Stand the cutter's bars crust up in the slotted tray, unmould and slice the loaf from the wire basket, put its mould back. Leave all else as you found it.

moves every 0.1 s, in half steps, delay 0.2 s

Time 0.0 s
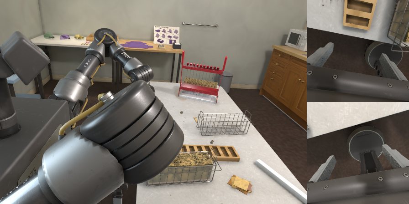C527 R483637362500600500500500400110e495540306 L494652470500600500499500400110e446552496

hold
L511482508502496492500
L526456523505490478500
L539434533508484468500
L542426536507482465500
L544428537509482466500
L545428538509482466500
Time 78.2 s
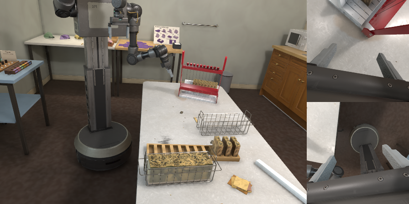C527 R443568618500600500413500451110e401471581 L543644670543590507517500401095e463623701

L499500502500502500500
hold
R499498502
hold
hold
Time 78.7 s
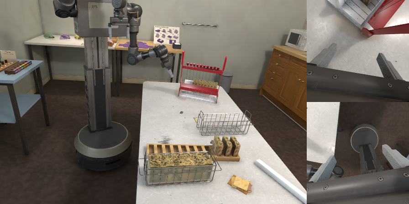C527 R444568618500600500413500451110e401471580 L543644670543590507516500401095e463623701

hold
L530496537499508497500
L561494572499518493500
L580500588500522491500
L586506580500524491500
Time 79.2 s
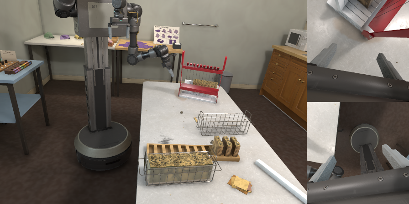C527 R444568618500600500413500451110e401471580 L549644677545589505511500401095e463623701

L598504562500528496500
L607498542501532498500
L611488510501534498500
L611484487503534499500
L608504476502528501500
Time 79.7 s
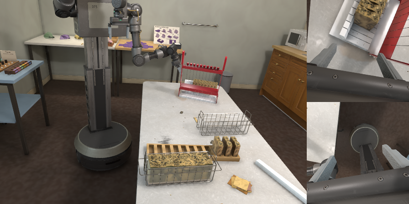C527 R444568617500600500413500451110e401471580 L573644689547588492485499401095e480620682

L596530477501520503500e582482585
L558532486
L522514494
hold
hold
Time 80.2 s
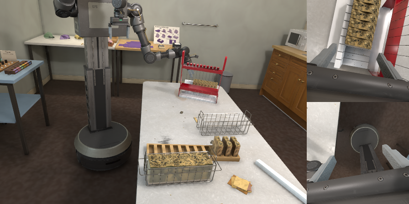C527 R444568618500600500413500451110e401471580 L592648685544589486471500404095e497616693

hold
L514524496
L528552490499502497500
L533566490
L530562491
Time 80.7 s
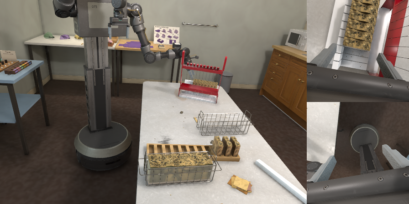C527 R444568618500600500413500451110e401471580 L595654683545588486470500405095e497616699

L520538493
L506516497
hold
hold
hold
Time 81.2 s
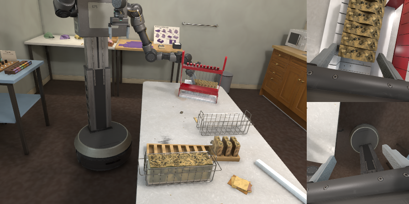C527 R444568618500600500413500451110e401471580 L599661682545588486470500405095e500615705

L500500500500500500470
hold
hold
hold
hold
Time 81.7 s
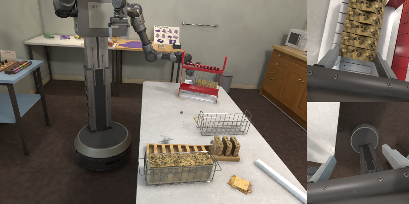C527 R444568618500600500413500451110e401471580 L599661683545588486470500405078e500615705

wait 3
L496464500
L493428501
L482402504
L466402509500496500500
L438422514500488500500
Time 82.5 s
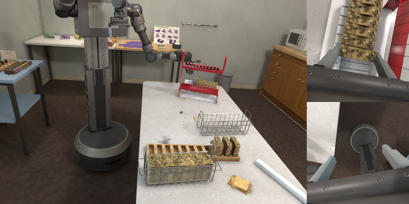C527 R444568618500600500413500451110e401471580 L598653683545588485470500405077e500615698

L414448517500478500500
L397478519501470498500
L392494519501464498500
L390506514500464500500
L392510503499464502500e398524559
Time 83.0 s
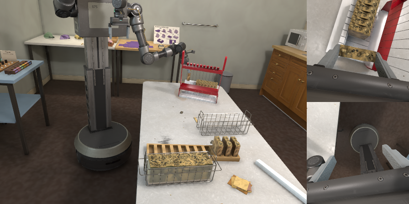C527 R444568617500600500413500451110e401471580 L579639686548587493486500401077e483619683

L397514481500468504500e415516565
L399518459499472506500e433510561
L405518444499478506500e448504547
L412514444498484504500e459500535
L443508462499492502500e474500518
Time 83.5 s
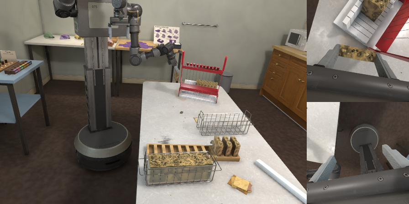C527 R444568618500600500413500451110e401471580 L551642681545589507515500401077e464623699

L475504484e489500503
Le497500496
hold
hold
B502500497
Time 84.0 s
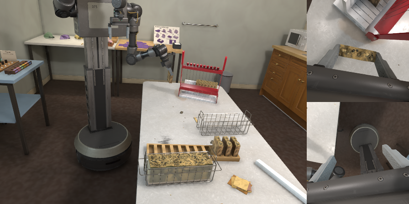C527 R444568618500600500413500451110e401471580 L544643676544589508519500402077e460623701

B511500488
B523500477
B535499469
B545499462
L503502490 B554499451
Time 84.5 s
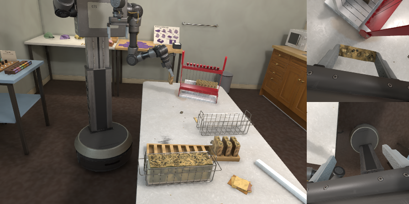C527 R442568608500600499409500458110e397471573 L546643658545589504511499401077e465623688

B561498443
R496500498 L497498496 B564497435
B567497431
B568497431
B565497433
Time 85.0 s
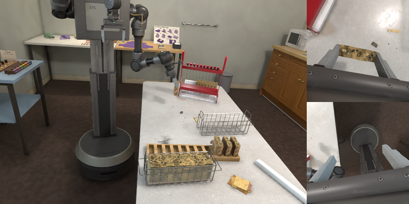C527 R437568569500600500402500479110e385471546 L550644595545589495488500401077e478623643

B559498437
B553498444
B543499454
B533500464
L501496507 B521500477
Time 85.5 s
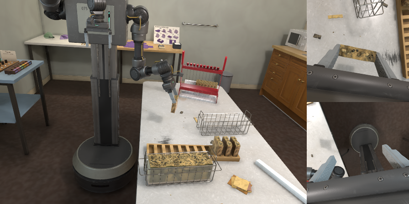C527 R424568537500600500400500499110e367471524 L540644539543589486469500405077e479623599

B509501488
L504498509
hold
hold
L496498498
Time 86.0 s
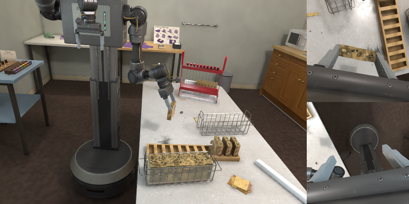C527 R420568529500600500400500505110e364471520 L536644526542589484464500407077e478623591

hold
hold
hold
hold
hold
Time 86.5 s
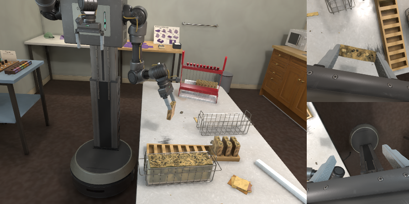C527 R420568529500600500400500505110e364471521 L535643525542589484464500407077e478623591

hold
L528508470500486500500 B500500500
L560516439500470500500
L580520423501464498500
L578520422500466500500
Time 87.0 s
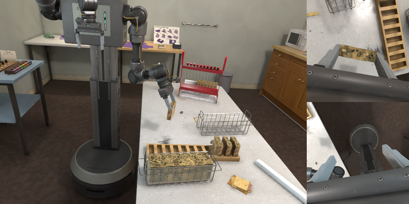C527 R419568530500600500400500505110e363471521 L539644522543589486470500405077e488622587

L576516418498470499500
L570510417498474499500
L568506416498478499500
L568506416498484499500
L570506413498490499500
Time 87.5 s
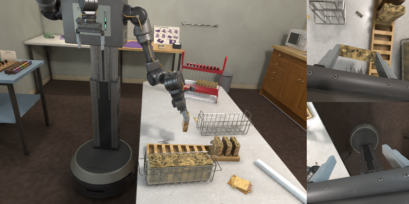C527 R420568530500600500400500505110e364471521 L560649500546589500499501400077e517612569

L572510414497494501500
L572522421497498501500
L572536434
L562546456498500499500
L548546478
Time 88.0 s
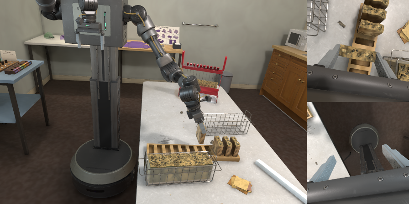C527 R420568529500600500400500505110e364471521 L579655480547588503505501400077e534594550

L525530491
hold
hold
hold
hold
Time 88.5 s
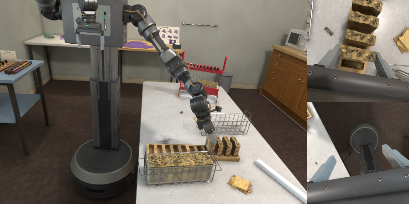C527 R420568529500600500400500505110e364471521 L586661477547588503506500400077e535589544

L498500499
hold
L500504500
L498508499
L498510499
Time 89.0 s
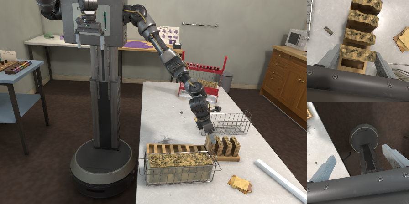C527 R420568529500600500400500505110e364471521 L586661477547588502505500400077e535589544

L498510499
L500510500
L500510500
L500510500
L500510500
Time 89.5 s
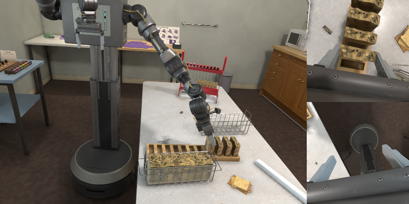C527 R420568529500600500400500505110e364471521 L586664477547588502505500400077e534589542

L500510500
L499510502
L497510501
L500508500
hold
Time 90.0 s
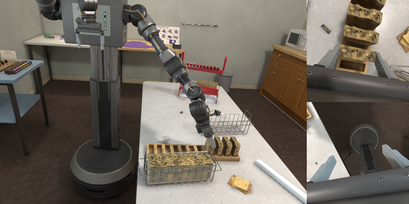C527 R420568530500600500400500505110e364471521 L586668477547588502505500400077e533589541

L500500500
hold
hold
L499500502500500500518
hold
hold
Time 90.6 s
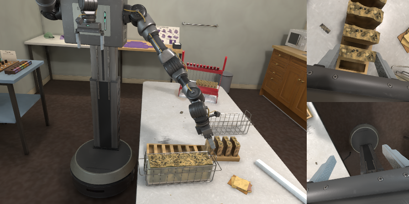C527 R420568530500600500400500505110e364471521 L586668477547588502505500400077e532589540

hold
hold
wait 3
L496466498
L494430499e523498528
L486406506500502500500
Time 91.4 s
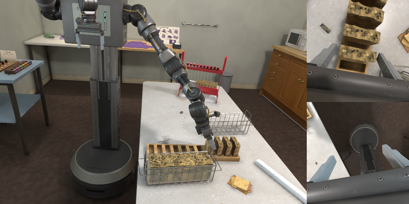C527 R420568530500600500400500505110e364471521 L586668477547588502505500400095e533589541

L471408516500504500500
L450432539500508500500
L432456559501514498500
L423478575502518496500
L423486576502518496500
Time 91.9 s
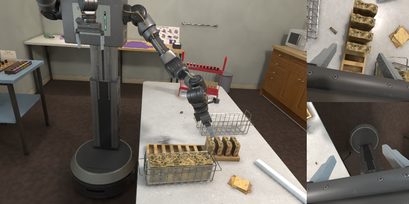C527 R420568530500600500400500505110e364471520 L578649481547588500500499400095e532598555

L422490578501516498500
L421494580501516498500
L421496580501518498500e397560560
L423496579501518498500
L423496579503518499500
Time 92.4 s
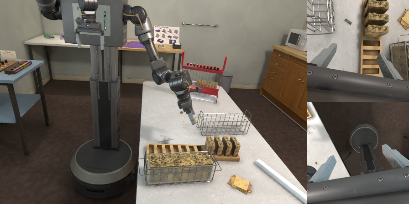C527 R420568530500600500400500505110e364471520 L558645501548587492485499401095e511616573

L422496581503520499500
L422498581503522504500
L429502577503524506500
L453502550503516506500
L481500522
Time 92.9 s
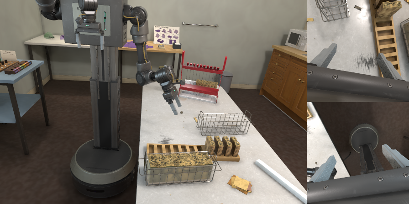C527 R420568530500600500400500505110e364471521 L539644521545588484467499406095e482623588

hold
hold
hold
hold
B499500501
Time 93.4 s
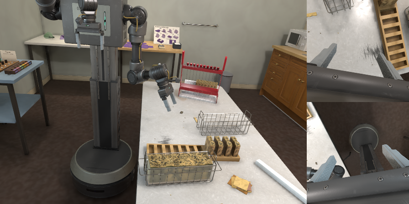C527 R420568529500600500400500505110e364471521 L536645525542589483462500407095e477623589

B494500507
B483500518
L501500503 B471499532
L503498511 B459498546
R505496516 B449497556
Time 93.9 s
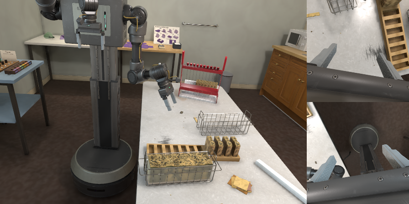C527 R422569533500600501400500502110e368471525 L538645532543589485465501406095e478623599

B441497562
B436496567
L497498501 B433496572
B433495572
B434496570
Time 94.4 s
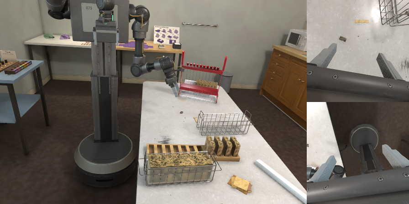C527 R437568567500600500402500480110e387471547 L550645592545589494487500401095e477623644

B439496565
B445497558
L497500496 B455498548
L499500490 B464498536
B477499524
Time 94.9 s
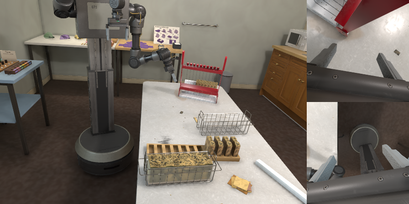C527 R444568607500600499409500458110e399471573 L548645657545589504510499401095e465623688

B489499510
R500502491 L502502492
R501502489
hold
hold
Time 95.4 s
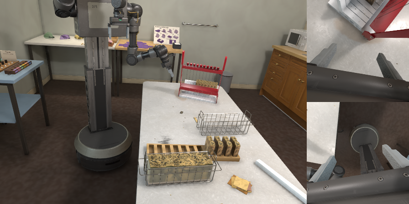C527 R443568616500600500412500452110e400471579 L545645672545589507516500401095e462623697

hold
hold
hold
hold
hold
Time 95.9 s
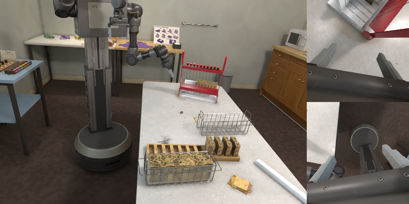C527 R444568616500600500412500452110e400471579 L545645672545589507516500401095e462623697

hold
L526496532500504500500 B500500500
L553492562501508498500
L570490576499510497500
L575490572500514496500
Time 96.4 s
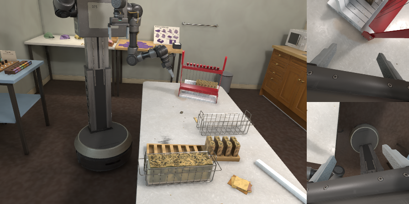C527 R443568615500600500412500452110e400471578 L548644676545589507514500401095e463623695

L582490558501520494500e556494446
L592490540502526492500
L598488516502532496500
L601488498502534501500
L603494483501532503500
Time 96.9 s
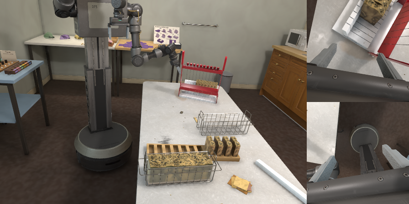C527 R444568615500600500412500452110e400471578 L569642690549587498497500400095e479621681

L598506478501528503500
L593526475502522501500
L580540477502516501500
L548536487
L518514496
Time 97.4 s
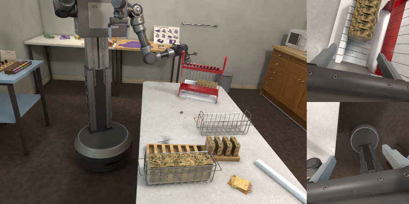C527 R444568615500600500412500452110e400471578 L594645685545588488473500404095e500615693

hold
hold
hold
L515526490
L530554482498500499500
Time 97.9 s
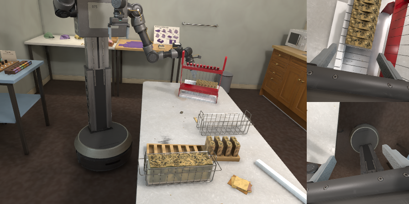C527 R444568615500600500412500452110e400471578 L598648684545588487471500404095e502614695

L535568485
L531560489
L519536494
hold
hold
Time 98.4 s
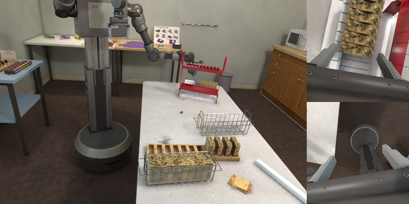C527 R444568616500600500412500452110e400471578 L604661680545588486471500404095e506612704

L497500501
hold
L500500500500500500470
hold
hold
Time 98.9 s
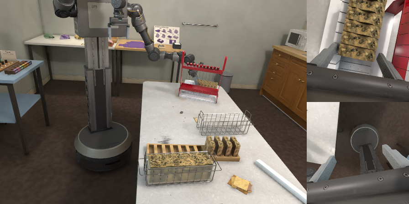C527 R444568615500600500412500452110e400471578 L605661681545588486471500404095e506612704

hold
hold
hold
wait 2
L497462501
L492424502
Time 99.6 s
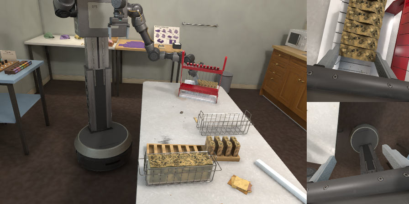C527 R444568615500600500412500452110e400471578 L605661681545588486471500404077e506612704

L478398506
L459398509500498500500
L431422518500488500500
L408452523500476500500
L391480525501468498500
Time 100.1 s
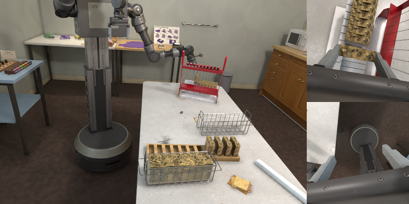C527 R444568615500600500412500452110e401471578 L597640683546588487473499404077e503614688

L386494522501464498500
L383504519501464498500
L384510508500464500500
L388518489499470502500e395520552
L391524471498474504500e409512555
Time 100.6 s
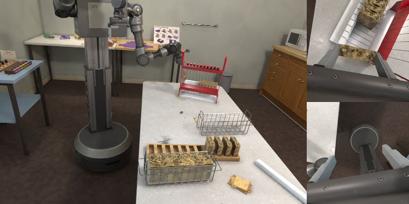C527 R444568615500600500412500452110e401471578 L569639688549587502503500400077e477622685

L397528456497480505500
L406528451498482508500
L438520467
L474510486
L496502495
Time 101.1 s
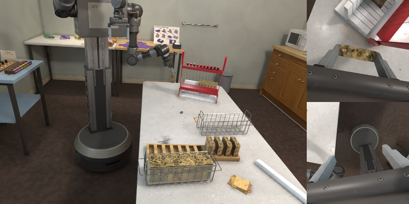C527 R444568615500600500412500452110e400471578 L546645679544589509520500402077e460623698

hold
hold
B502500497
B508500488
B517500475
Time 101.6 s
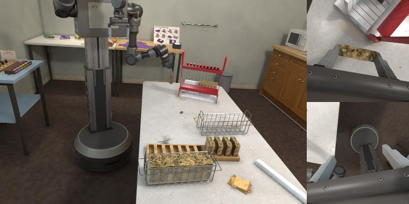C527 R444568615500600500412500452110e400471578 L545645678544589508520500402077e460623697

B526499462
L500500491 B535499451
R499502490 L500500491 B543498441
B548497432
L498498495 B551497425
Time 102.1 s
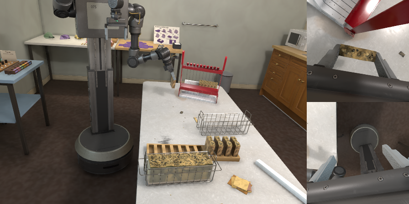C527 R440568596500600500406500466110e392471565 L550645643545589502505499400077e468623674

B554496422
B556496421
B555496422
B551496427
B547497432
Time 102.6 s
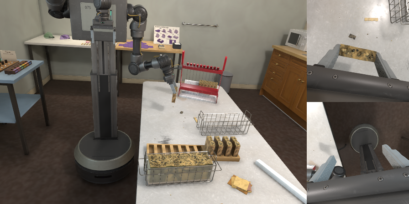C527 R425568561500600500400500493110e370471545 L543645575544589490477500403077e474623628

B542497441
B535498450
L500498504 B526499462
B518499476
B509499487
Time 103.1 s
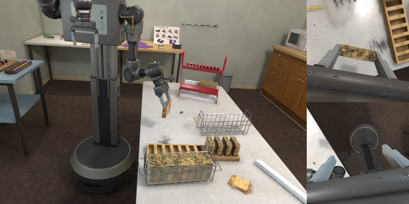C527 R407568538500600500401500514110e351471535 L527645529541589481458500409077e470623595

R503498506 L503498506
hold
hold
hold
hold
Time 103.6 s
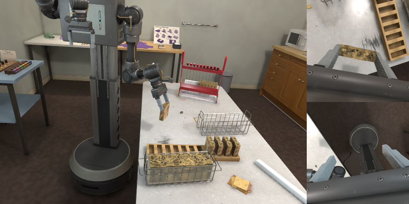C527 R406568537500600500401500516110e349471534 L525645525540589480456499410077e469623592

hold
hold
hold
hold
R500500500
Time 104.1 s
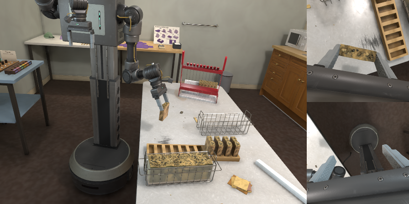C527 R406568537500600500401500516110e349471534 L525645525540589480456500410077e469623592

R498500499 L508502489500496500500 B500500500
L536510463501484503500
L562516436503474504500
L575514420503470504500
L574510417502472501500
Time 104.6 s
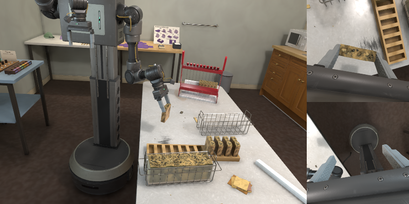C527 R405568537500600500401500516110e349471534 L531647518541590485465500406077e479623586

L570506417498476499500
L568502416496478498500
L567502418496480498500
L569504419499480497500
L571510418499480497500
